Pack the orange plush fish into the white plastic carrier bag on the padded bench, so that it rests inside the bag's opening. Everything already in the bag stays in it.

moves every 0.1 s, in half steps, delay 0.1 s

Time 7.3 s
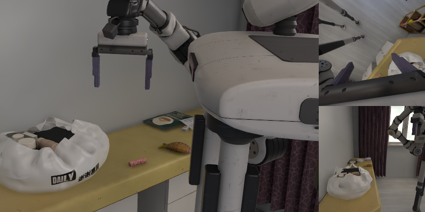C518 R479566483499600500400499502110e521551550

hold
R504504513500502500500
R509508535500506500500
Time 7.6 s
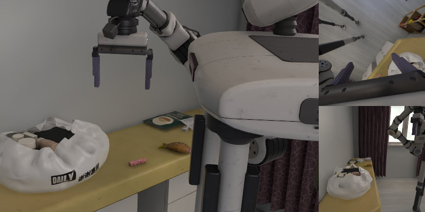C518 R479566483499600500400499502110e521551550

R517514558500512500500
R523518578500518500500
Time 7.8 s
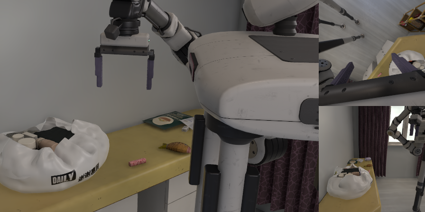C518 R481567488499600500400499505110e523552553

R527524591500524500500
R529528598500528500500e575524564
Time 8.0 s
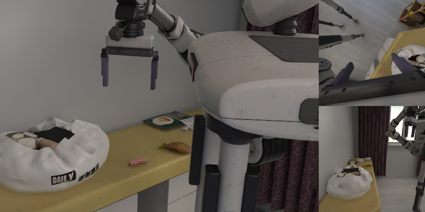C518 R483570497499600500401499513110e528555559

R531530602500530500500
R531530602500532498500
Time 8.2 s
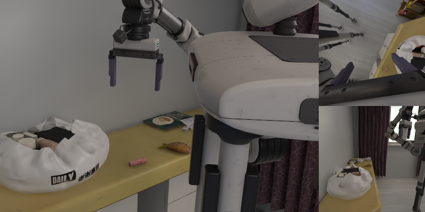C518 R487573508499600500403499524110e536558567

R529532600500536498500
R528532597500536500500
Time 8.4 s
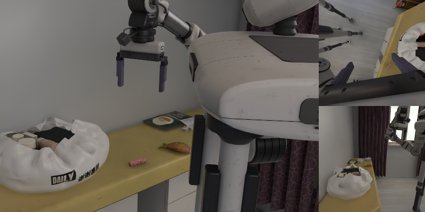C518 R490576519499600500407499536110e545561573

R528532593500536500500e597510527
R527534591500538498500e601498514
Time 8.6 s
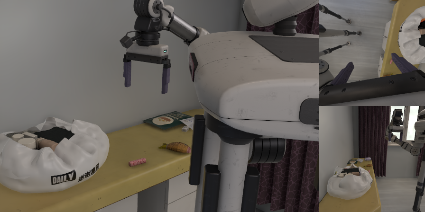C518 R493580529499600500413499549110e553565577

R528534587500538498500e585510513
R526534587500536500480
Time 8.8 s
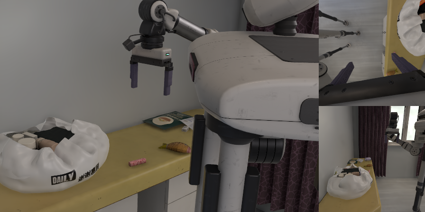C518 R496584539500600500421500561110e565565579

R524534584500536500500e566518509
R524536582502538500500e575498494
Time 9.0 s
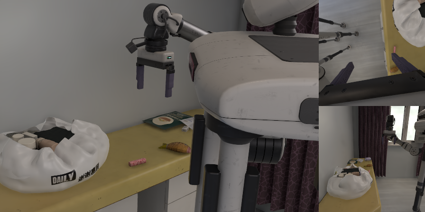C518 R499588549499600499430500571110e572568581

R522536582502538500500e567496491
R523536580500536500500e554510496
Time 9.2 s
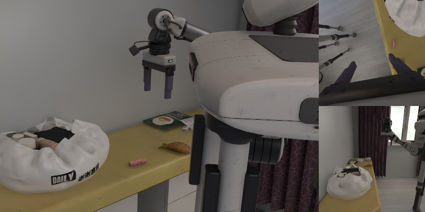C518 R502592558499600500441500581090e580568581

R523540580500536500500
R525542580500538500500
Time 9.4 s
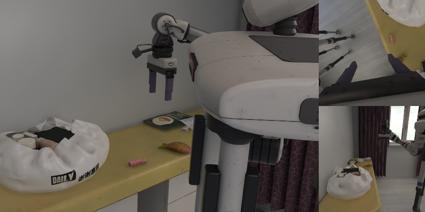C518 R504596567499600500453500588090e586569580

R525542580500538500500
R524544582500538498500
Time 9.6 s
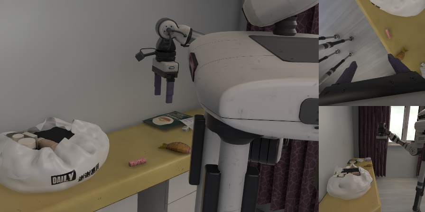C518 R507600575499600499466500594090e591571580

R524546582502536498500
R524548582502536500500
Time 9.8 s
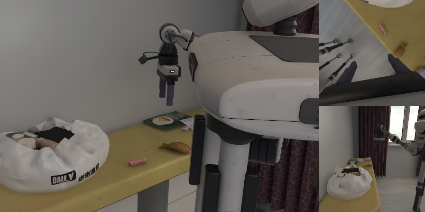C518 R509605585500600499480501598090e595573580

R524554584500538500500
R526558587500536500500
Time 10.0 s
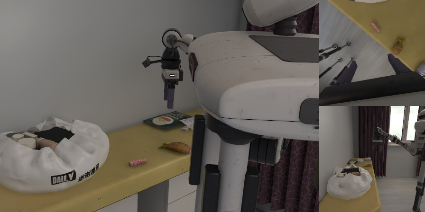C518 R512611594500600500494500600090e598576580

R526560587502534500500
R526564585502534500500
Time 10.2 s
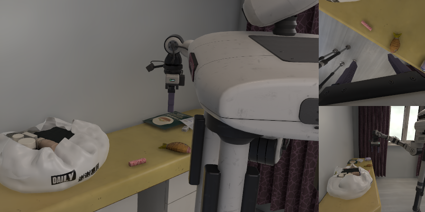C518 R515617603500600499507501600090e600579581

R524568582500532500500
R523572580500528498500
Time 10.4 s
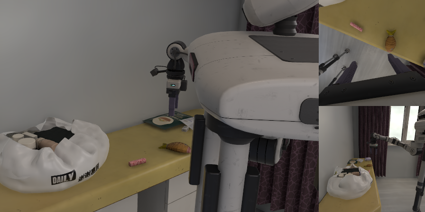C518 R518624613500600500520501598090e601582581

R522574576502522498500
R518576571502518500500
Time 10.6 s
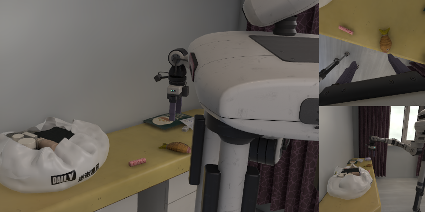C518 R520632621500600499530501595090e601586582

R517572560502512500500
R515568550
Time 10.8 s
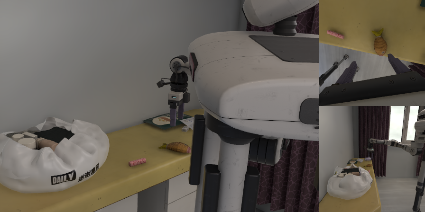C518 R522641629500600499536501593090e600590583

R511560537
R507552526
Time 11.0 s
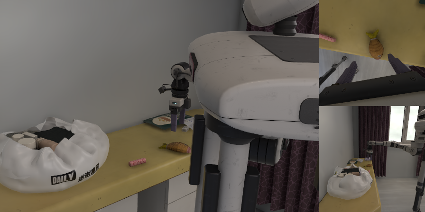C518 R524648634500600500537500593090e599594584

R505542517
R504530511
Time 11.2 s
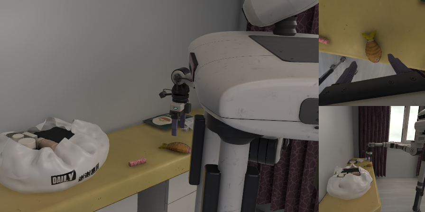C518 R525653636500600500537500593090e599597585

R501518506
hold
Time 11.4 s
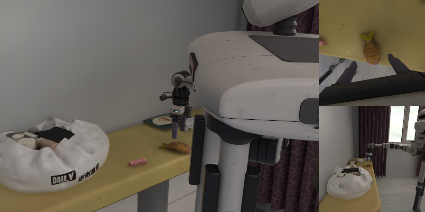C518 R525656637500600500537500593090e599599585

hold
hold
hold
